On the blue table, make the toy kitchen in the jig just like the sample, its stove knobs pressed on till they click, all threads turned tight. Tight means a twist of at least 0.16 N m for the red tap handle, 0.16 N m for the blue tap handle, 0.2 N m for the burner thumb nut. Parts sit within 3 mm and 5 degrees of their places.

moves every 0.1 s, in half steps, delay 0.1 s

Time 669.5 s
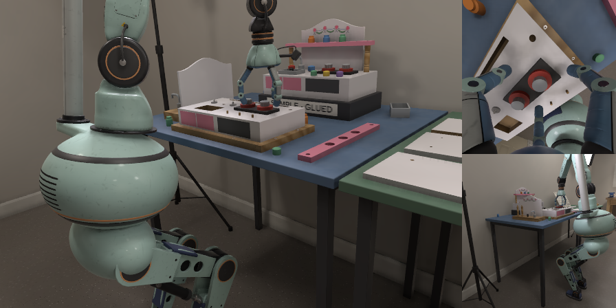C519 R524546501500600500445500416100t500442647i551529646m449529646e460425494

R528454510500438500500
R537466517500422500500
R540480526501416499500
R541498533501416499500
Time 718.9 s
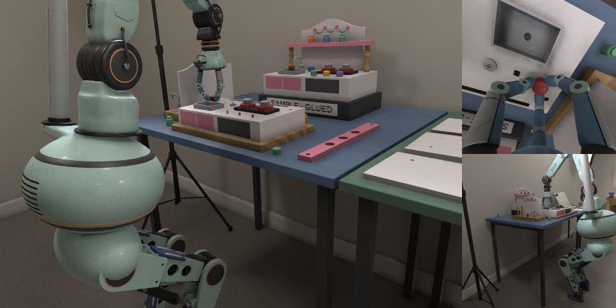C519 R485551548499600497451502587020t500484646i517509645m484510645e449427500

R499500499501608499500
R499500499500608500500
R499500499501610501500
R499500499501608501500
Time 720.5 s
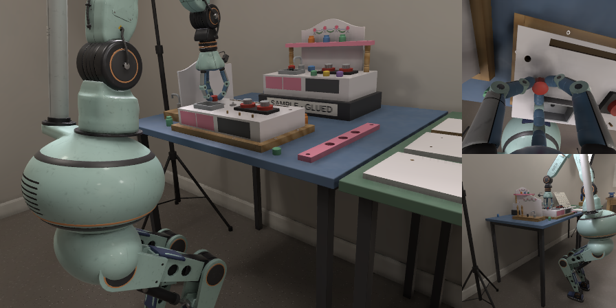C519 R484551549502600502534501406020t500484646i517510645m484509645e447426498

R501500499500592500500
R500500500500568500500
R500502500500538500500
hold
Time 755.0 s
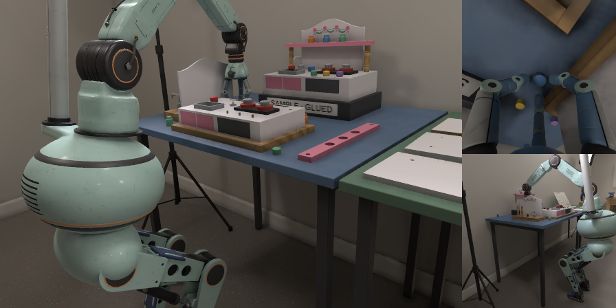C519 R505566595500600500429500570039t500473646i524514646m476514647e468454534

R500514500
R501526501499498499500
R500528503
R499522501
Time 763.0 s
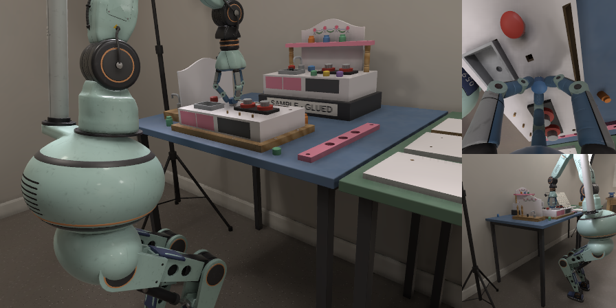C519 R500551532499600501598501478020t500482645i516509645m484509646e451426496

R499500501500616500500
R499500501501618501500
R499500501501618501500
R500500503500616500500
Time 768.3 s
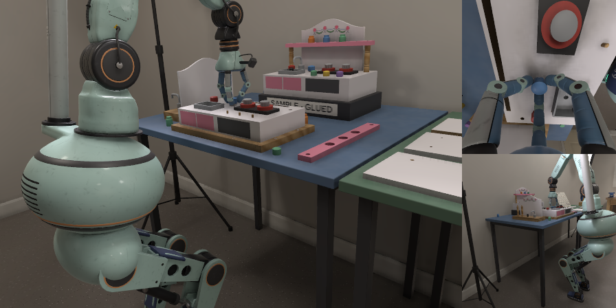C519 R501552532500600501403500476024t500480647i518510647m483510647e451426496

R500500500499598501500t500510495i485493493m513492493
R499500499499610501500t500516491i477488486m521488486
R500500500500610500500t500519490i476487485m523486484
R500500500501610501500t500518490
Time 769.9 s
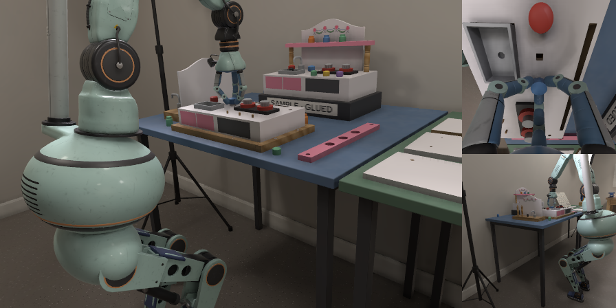C519 R501552532500600500599500516020t500482646i516509646m485509646e451426496

R499498501501610501500
R500498503501608501500
R500498503500610500500
R500498503500612500500
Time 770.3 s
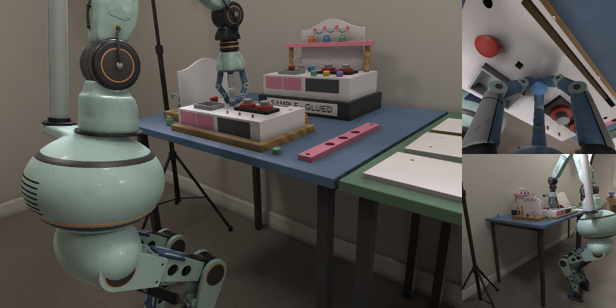C519 R500552532500600500578500438020t500482646i516509646m485509646e451426496

R501498501500610500500
R501498501501610501500
R500498503500612500500
R501498501500612500500
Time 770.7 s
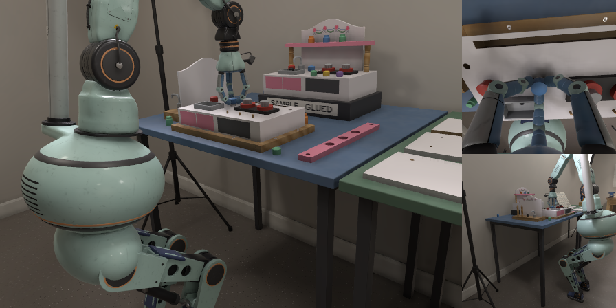C519 R500552532499600500507500400020t500482646i516509646m485509646e451426497

R501498501500608500500
R500498500500590500500
R500498500500570500500
R500498500500538500500
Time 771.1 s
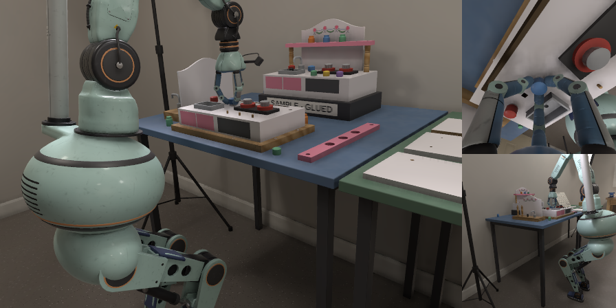C519 R500552532500600500438500421020t500482646i516509646m485509646e451426497

R500498500500514500500i477489486m522486485
hold
hold
hold
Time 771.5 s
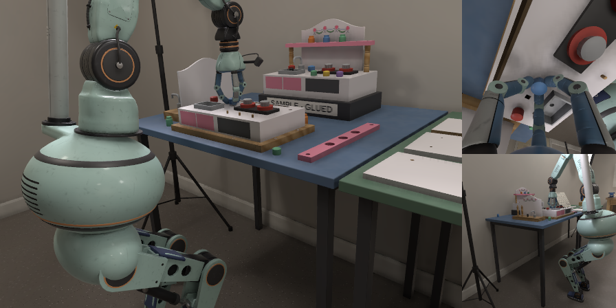C519 R500552532500600500430500429020t500482646i516509646m485509646e451426497

hold
hold
R500496500
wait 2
R500496500500494500500t500513493i483491490m517489489
R500496500500484500500t500505498i494497497m506496497
R500496500501462499500t500499500i501500500m499501500
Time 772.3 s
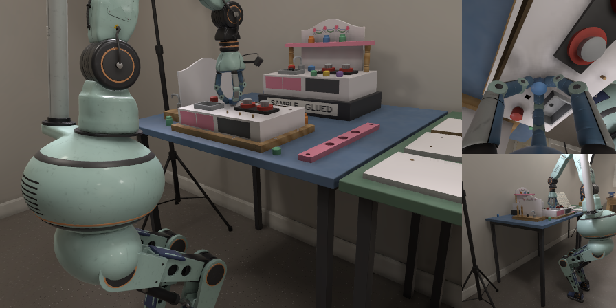C519 R500552532500600500431500427020t500482646i516509646m484508646e451426497

R500496500501436499500t500497500i503501500m498502500
R500498500500414500500t500496500i504501500m497502500
R500500500500398500500
R500500500500392500500t500499500
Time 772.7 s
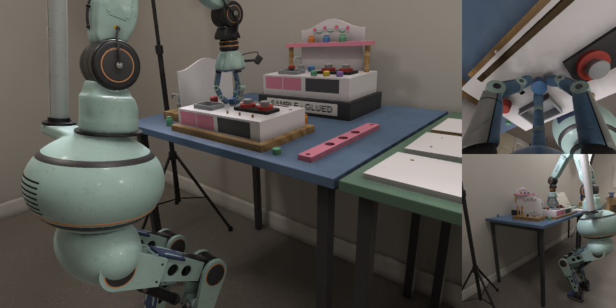C519 R500551532500600501469500405027t500478646i519511646m481510647e451426496

R500500500499390499500t500499500i501501500m498502500
R500500500499390499500
R500500500500392500500t500499500i501501500
R500500500500394500500
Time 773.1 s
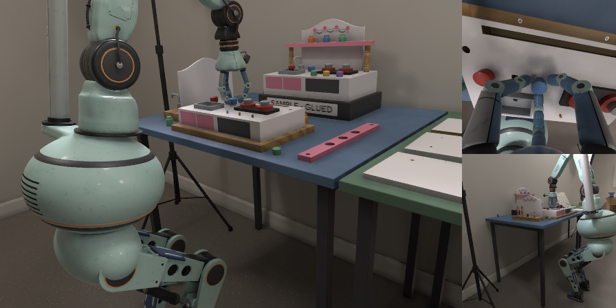C519 R500551532500600500549500413031t500477646i520512646m479512647e451426496

R500500500500392500500
R500500500500390500500t500499500
R500500500500392500500
R500500500500392500500
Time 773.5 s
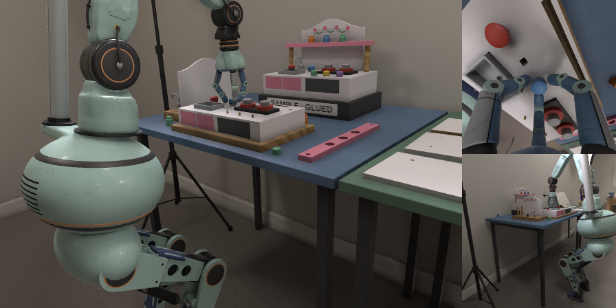C519 R500551532500600500597500476032t500476646i521512646m479512647e451426496

R500500500500390500500
R500500500500394500500
R500500500500392500500
R500500500501392499500
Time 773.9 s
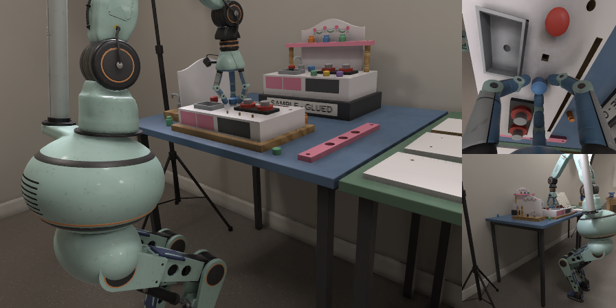C519 R500551532500600500584500554033t500475646i521512646m479512647e451426496

R500500500501392499500
R500500500499392499500
R500500500499390499500
R500500500500392500500
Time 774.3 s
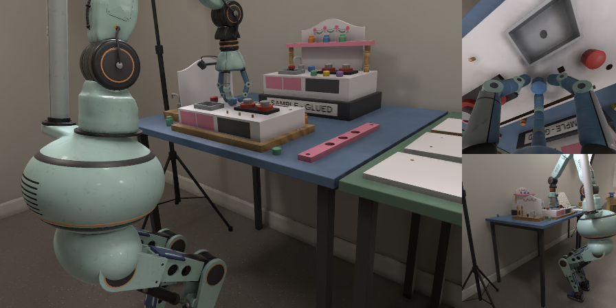C519 R500551532500600501517499598033t500475646i521512646m479512647e451426496

R500500500500390500500
R500500500499392499500
R500500500499392499500
R500500500500394500500
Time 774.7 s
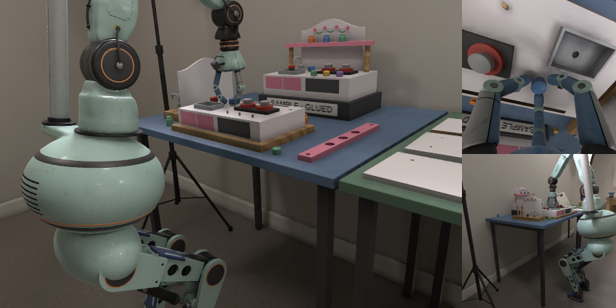C519 R500551532500600500440500580033t500475646i521512646m479512647e451426496

R500500500500390500500
R500500500501390499500
R500500500501396499500
R500500500499412499500
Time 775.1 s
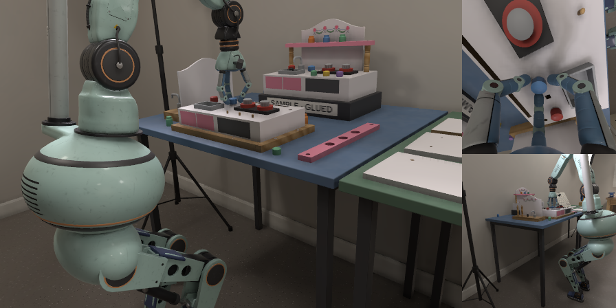C519 R500551532500600500401500510033t500475646i521512646m479512647e451426496

R500500500499430499500
R500500500500462500500
R500500500500488500500
R500500500500498500500
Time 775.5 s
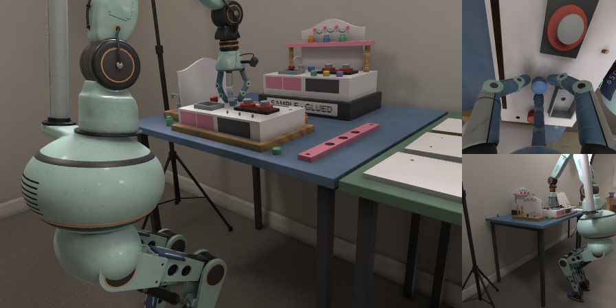C519 R500551532500600500408500460033t500475646i521512646m479512647e451426496

hold
hold
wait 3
R500502500
hold
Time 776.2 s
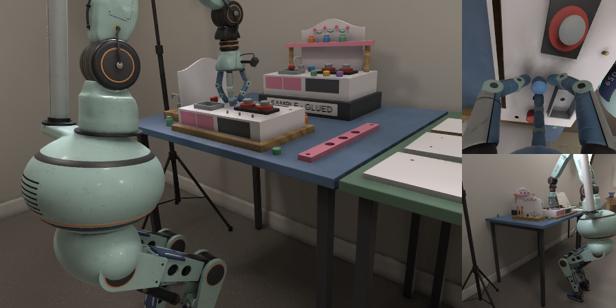C519 R500551532500600500409500459033t500475646i521512646m479512647e451426496

hold
hold
R500500500500506500500t500504500i496498500m504498500
R500500500500514500500
R500500500500532500500t500504500i496498500m504498500
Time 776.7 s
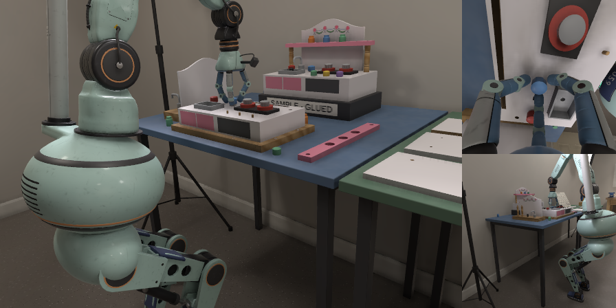C519 R500552532500600500408500461032t500476646i521512646m479512647e451426496

R500500500500550500500t500504500i496497500m504498500
R500500500500576500500t500504500i496497500m504498500
R500500500501598501500t500501500i498499499m501499499
R500500500501606501500t500507496i489495494m510493494
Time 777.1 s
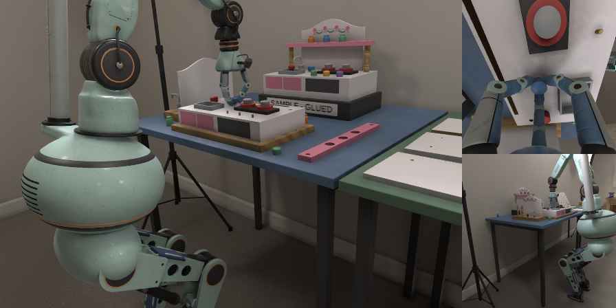C519 R500552532500600500400500499024t500480647i518510647m483510647e451426496

R500500500500608500500t500514493i480490489m518488489
R500500500500608500500t500519490i475488485m523485485
R500500500501608501500t500518491i476488485
R500498500500610503500i477488486
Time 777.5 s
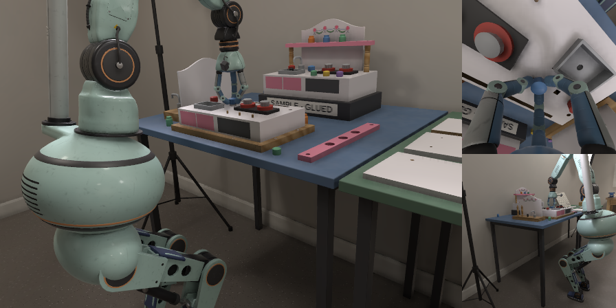C519 R500552532500600501430500572021t500481646i516509646m484509646e451426496

R501498501499612501500i478488486m523487486
R501500501500608500500
R500498500500608500500
R500498500501612501500
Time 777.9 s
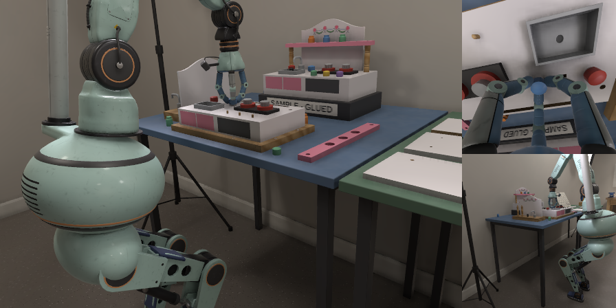C519 R501552532500600500505500600020t500481646i516509646m484509646e451426496

R500500500501612501500
R500498500500610500500
R500498500500608500500
R500498500501608501500
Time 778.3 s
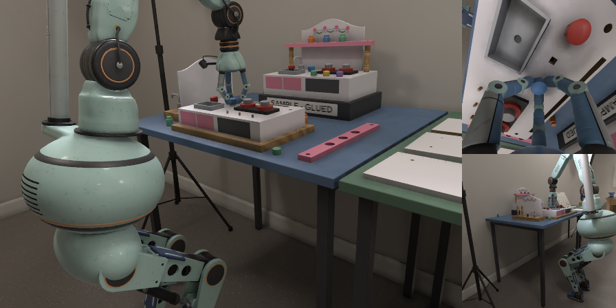C519 R501552532500600500578500563020t500481646i516509646m484509646e451426496

R499498501501610501500
R499500501500610500500
R500498500500610500500
R500498500501610501500
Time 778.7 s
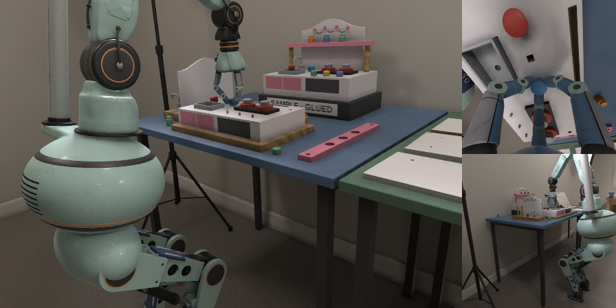C519 R501552532500600500599500485020t500482646i515509646m484509646e451426496

R499500501501608501500
R499498501500610500500
R499498501500610500500
R500500500500610500500
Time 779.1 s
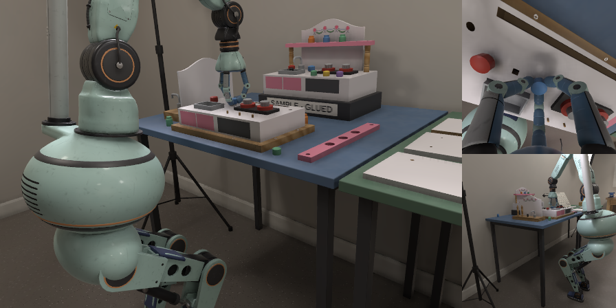C519 R501552532500600500556500417020t500482646i515509646m484509646e451426496

R500498500501610501500
R499498501501610501500
R499500501500606500500
R499498501500590500500
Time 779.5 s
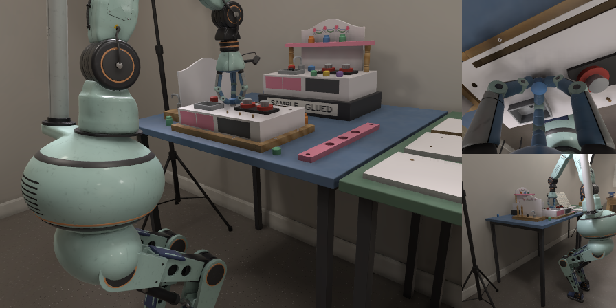C519 R500552532500600501477501403020t500482646i516509646m484509646e451426496

R500498500500570500500
R500498500500540500500
hold
hold
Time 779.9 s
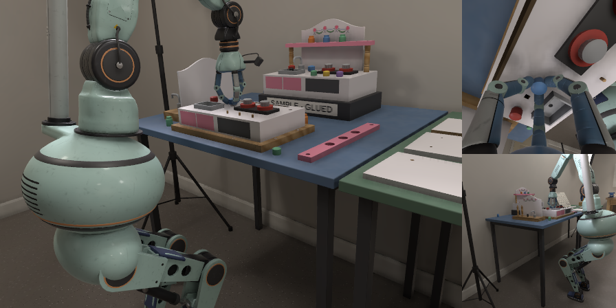C519 R500552532500600501431500428020t500482646i516509646m484509646e451426496

hold
hold
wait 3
R499496501500494500500t500509496i488493494m512493494
R499496501500484500500t500501500i499500500m501500500
